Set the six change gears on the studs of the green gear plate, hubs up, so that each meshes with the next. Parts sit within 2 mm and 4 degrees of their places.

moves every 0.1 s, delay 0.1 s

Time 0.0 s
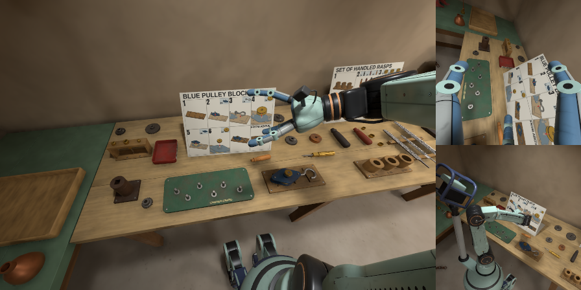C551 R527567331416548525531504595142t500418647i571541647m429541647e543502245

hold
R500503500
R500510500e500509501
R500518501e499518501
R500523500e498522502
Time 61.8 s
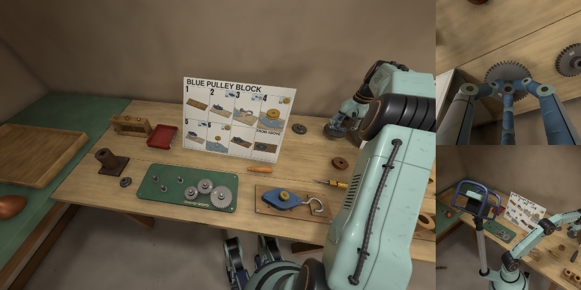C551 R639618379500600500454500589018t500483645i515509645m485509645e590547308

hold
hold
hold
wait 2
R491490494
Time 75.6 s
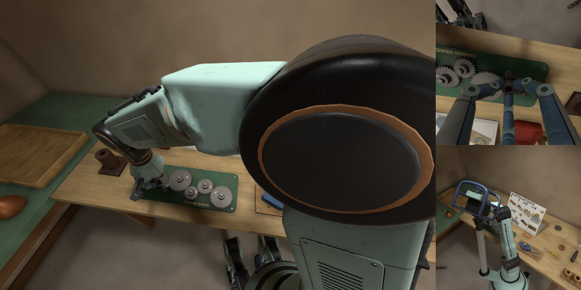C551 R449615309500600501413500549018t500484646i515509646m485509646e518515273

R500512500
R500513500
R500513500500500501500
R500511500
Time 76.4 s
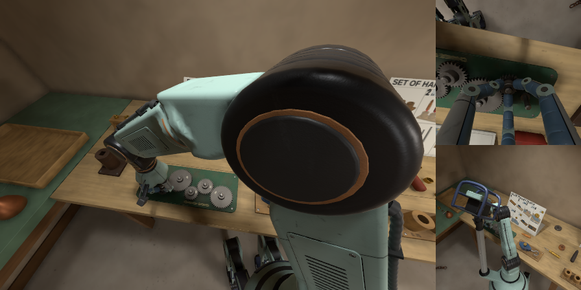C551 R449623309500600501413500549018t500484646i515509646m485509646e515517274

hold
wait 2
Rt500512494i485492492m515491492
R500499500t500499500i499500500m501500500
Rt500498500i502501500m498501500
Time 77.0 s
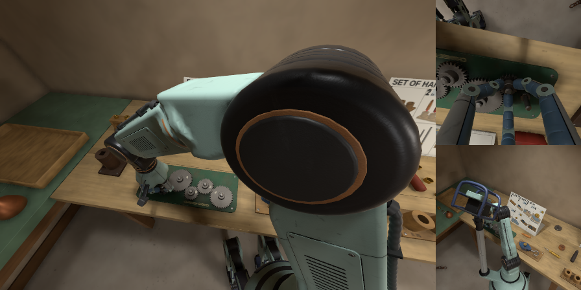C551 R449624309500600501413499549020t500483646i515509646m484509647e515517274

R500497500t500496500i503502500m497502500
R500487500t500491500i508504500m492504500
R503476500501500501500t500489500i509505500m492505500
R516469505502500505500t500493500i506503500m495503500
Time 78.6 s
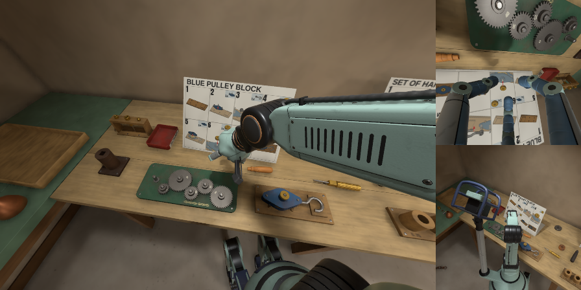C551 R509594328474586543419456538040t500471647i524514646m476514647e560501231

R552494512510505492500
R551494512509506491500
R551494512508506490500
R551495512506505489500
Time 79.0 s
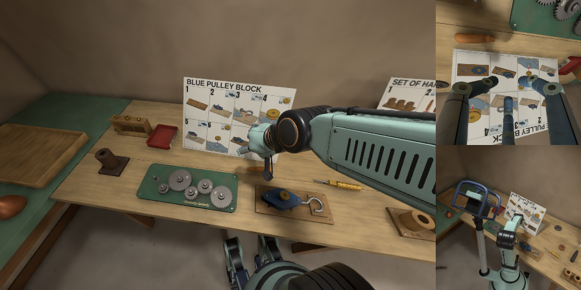C551 R531591333487581557416461538040t500471647i524514646m476514647e555502221

R552496513504506489500
R552497515503506489500
R551499516501505488500
R552500518498505489500
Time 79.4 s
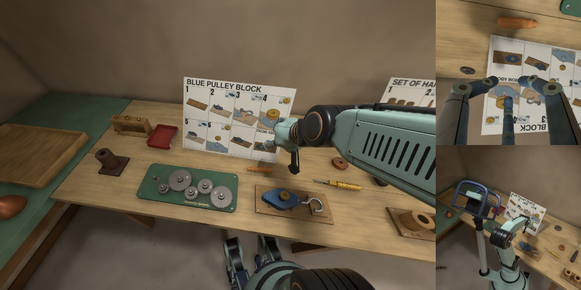C551 R554590339504579561414472543040t500471647i524514646m476514647e547502223

R551502521495505490500
R549505525492504491500
R546508528490503493500
R543511533488503495500
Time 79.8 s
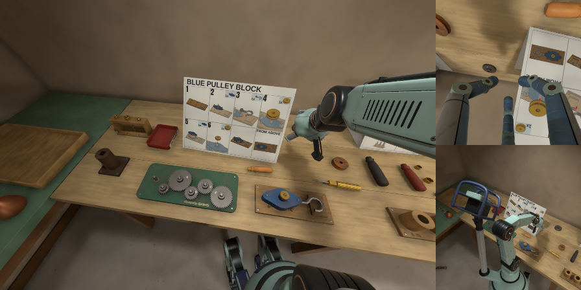C551 R575592348517584551414488549040t500471647i524514646m476514647e544501241

R538514536487502497500
R535518540486501499500
R530520542486501500500
R526522543486500502500
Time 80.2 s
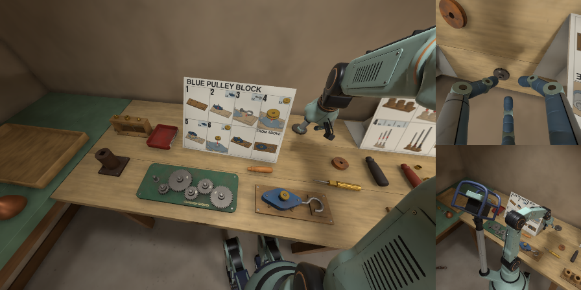C551 R591599365519593532414500552040t500471647i524514646m476514647e552507269

R524524543486500504500
R522527542486499507500
R519528540487498509500
R516527535489499509500
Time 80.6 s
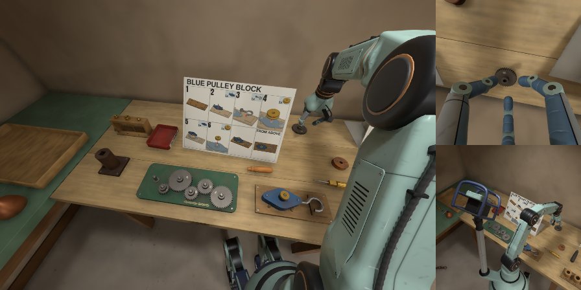C551 R600611382508599510413502550040t500471647i524514646m476514647e565525298

R513523528492499508500
R508516519495499505500
R504509511497499502500
R502504505
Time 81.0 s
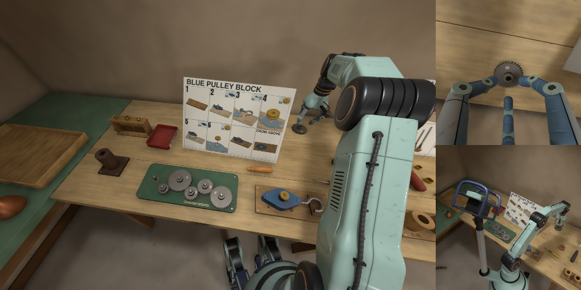C551 R604618390500600501413500549040t500471647i524514646m476514647e572539309

R501501501500500500500
hold
hold
hold
R499508499
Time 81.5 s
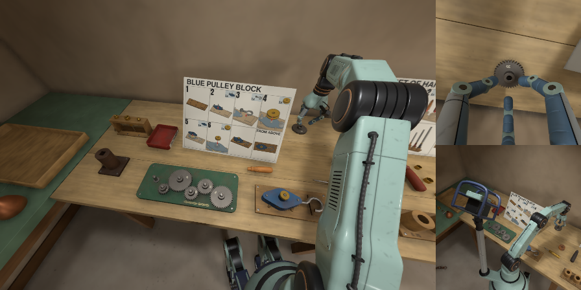C551 R604618391500600500413500549040t500471647i524514646m476514647e573542311

R498515498
R499517498
R500516499
R499513499
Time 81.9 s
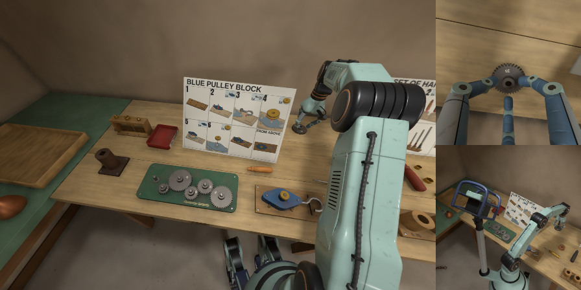C551 R604625390500600500413500549040t500471647i524514646m476514647e573542312

R499508500
hold
hold
hold
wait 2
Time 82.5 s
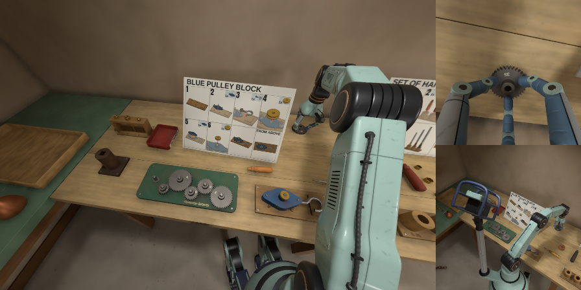C551 R604627390500600500413500549040t500471647i524514646m476514647e572543312

Rt500512500i490494500m510494500
hold
Rt500512500i490494500m511494500
Rt500503499i497498499m504498498
Rt500510494i488493493m513493492
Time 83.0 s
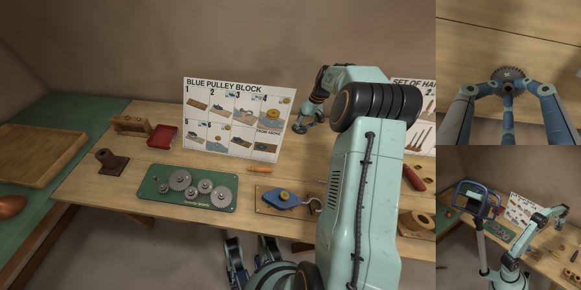C551 R604627390500600500413500549022t500481648i517510647m484509648e572543312

Rt500519488i478487484m523487483
Rt500522487i474485481m526485481
Rt500523486i472484479m528483479
Rt500523486i472484478m528483478
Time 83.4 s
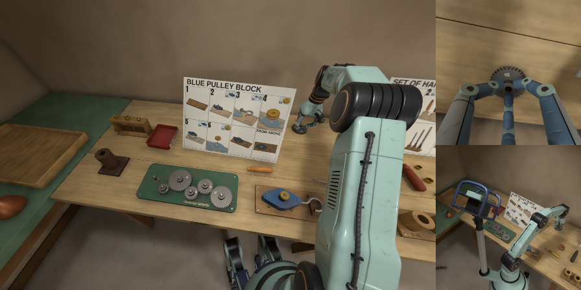C551 R604628390500600500413500549018t500483645i515509645m485509645e572543312

Ri472483478
R500497499t500523486m529483478
R500492499
R500485500
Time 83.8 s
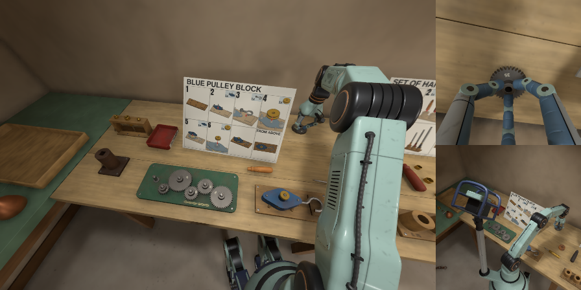C551 R604627390500600500413500549018t500483645i515509645m485509645e572542312

R500478500
R500477500
R500482500
R501490500
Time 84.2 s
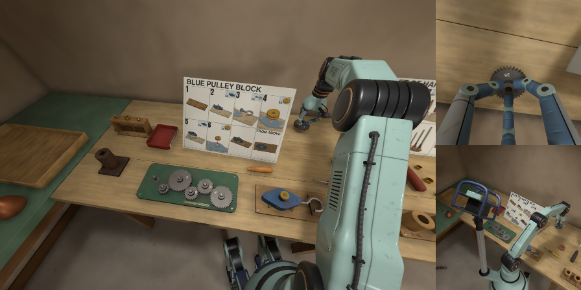C551 R604618390500600500413500549018t500483645i515509645m485509645e572540311

hold
R500499500
hold
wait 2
R496491491500499500500
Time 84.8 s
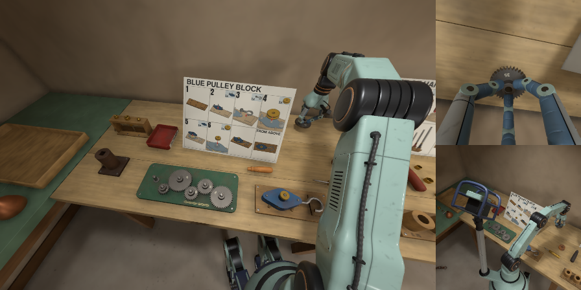C551 R604617390500600500413500549018t500483645i515509645m485509645e572540310

R491482480500498500500
R487474469500497500500
R486471462500496500500
R484471457500496500500
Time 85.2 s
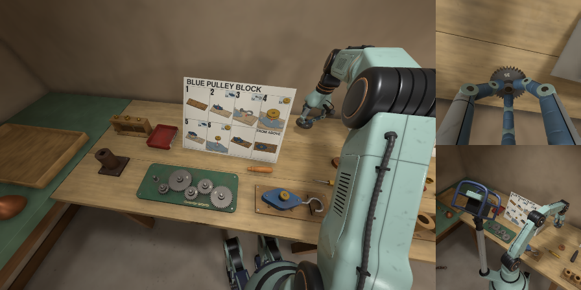C551 R599609380500600501411500546018t500483645i515509645m485509645e566526299

R482474456499496500500
R480476455499496501500
R478479456499496501500m528482477
R473481456499496500500
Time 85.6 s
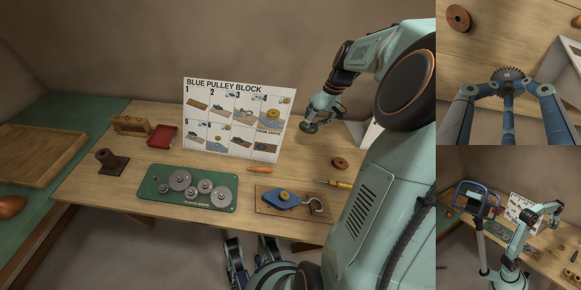C551 R591599361500600501408499540018t500483645i515509645m485509645e558512280

R469484458499497500500
R465488462499497500500
R460490465499497501500
R456493470499498501500
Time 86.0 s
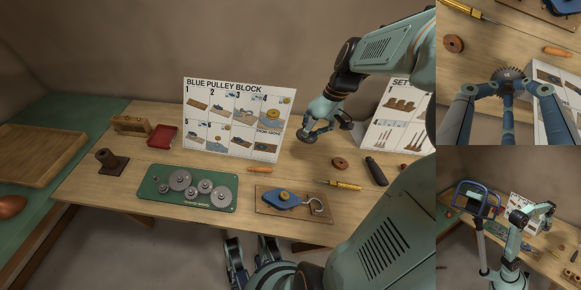C551 R577593343500600501406500535018t500483645i515509645m485508645e549504262

R453496475
R450498480499499501500
R449499484
R447501488
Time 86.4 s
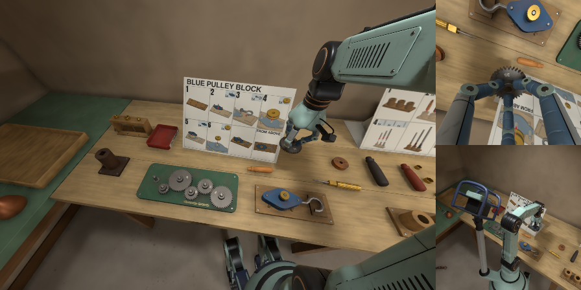C551 R556591333500600501406500534018t500483645i515509645m485508645e547502249

R447502492
R446503495
R447503496
R445503496500500501500
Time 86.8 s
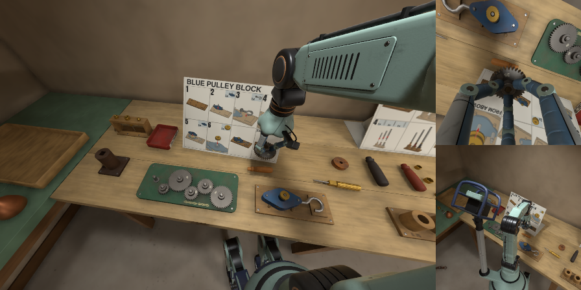C551 R533593329500600500406500534018t500483645i515508645m485508645e549502249

R445503496
R445503495
R446502495
R445502494
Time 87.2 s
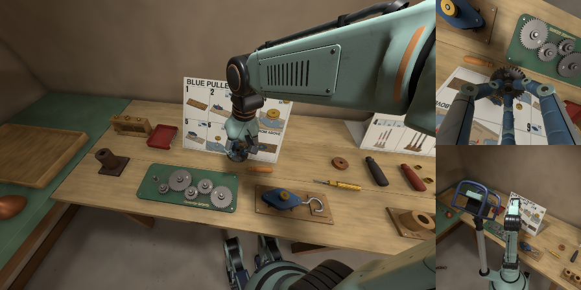C551 R509594327500600500406500534018t500483645i515508645m485508645e548503256

R445503493
R445504493
R446505493
R446507493500499501500
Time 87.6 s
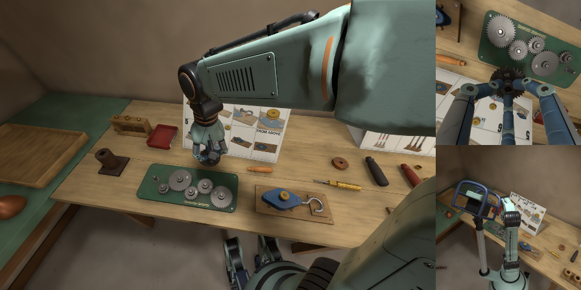C551 R486596324500600500406500534018t500483645i515508645m485508645e540506264

R445509493m528482478
R447512494500499501500
R447515494
R449519494500499501500
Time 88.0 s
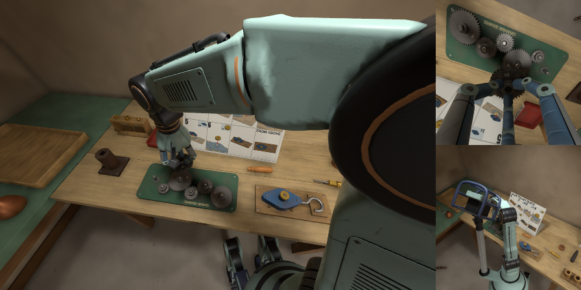C551 R463601321500600500405500533018t500483645i515508645m485508645e526511272

R452522495
R458523496500499501500
R467522496
R479516497500499501500
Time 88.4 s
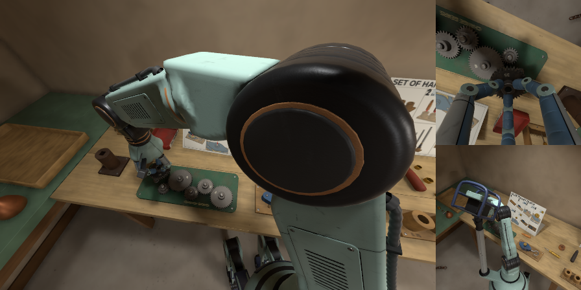C551 R444610319500600500405500531018t500483645i515508645m485508645e513519277

R488509499
R495503499
hold
R500499500
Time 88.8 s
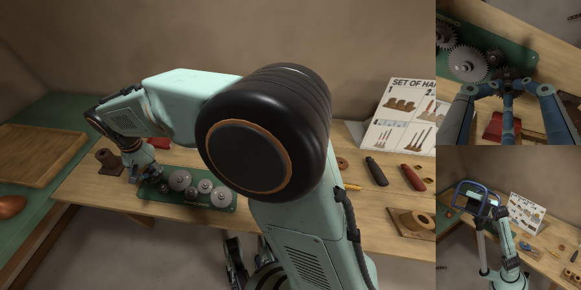C551 R439614319500600500405500531018t500483645i515508645m485508645e510521278

hold
hold
hold
R500503500500499500500
R500508500
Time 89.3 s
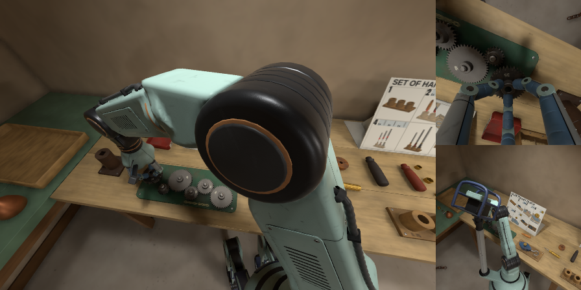C551 R439615319499600500405499530018t500483645i515508645m485508645e510521278

R500512500501499499500
R500513500
R500512500500500500500
R500511500
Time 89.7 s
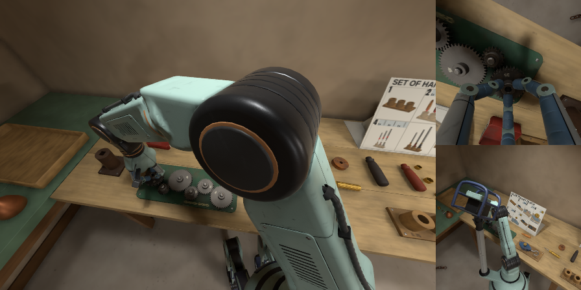C551 R439621319500600501404500529018t500483645i515508645m485508645e508523279

R500509500
R500506500
R500503500
hold
